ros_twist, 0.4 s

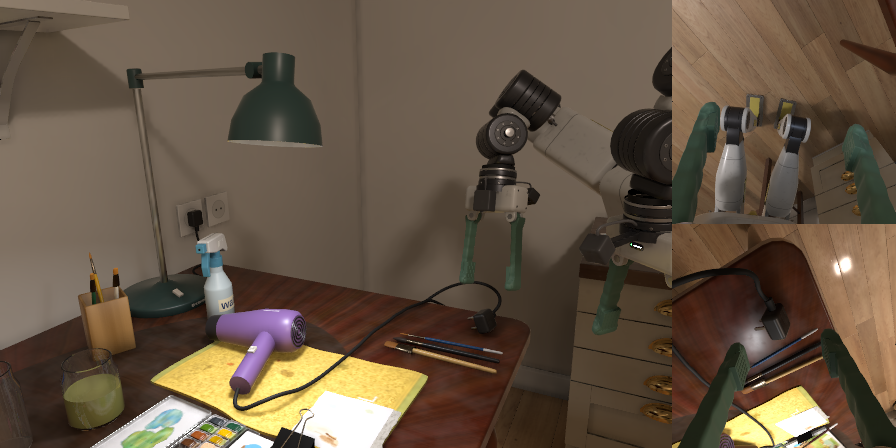R 492 -328 100, 20 24 -95, -45 88 13, 74. L 458 -28 115, -9 0 -100, 0 -100 0, 124. Camera 946 408 441, -23 -94 -27, -97 25 -4

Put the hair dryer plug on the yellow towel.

right_twist: {linear: {x: 0.010, y: -0.005, z: -0.067}, angular: {x: 0.11, y: 0.00, z: 0.20}}
right_gripper: {position: 0.071}
left_twist: {linear: {x: 0.000, y: 0.000, z: 0.000}, angular: {x: 0.00, y: 0.00, z: 0.00}}
left_gripper: {position: 0.124}
